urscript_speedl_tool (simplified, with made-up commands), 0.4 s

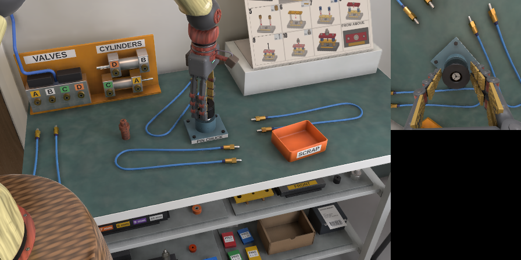R 4 711 962, 0 100 0, -43 0 -90, 63. Camera 1651, -2 64 77, 100 3 0

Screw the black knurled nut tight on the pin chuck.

speedl(in_tool([-0.001, 0.000, 0.000, 0.00, 0.01, -2.03]), a=5)
rq_move(210)
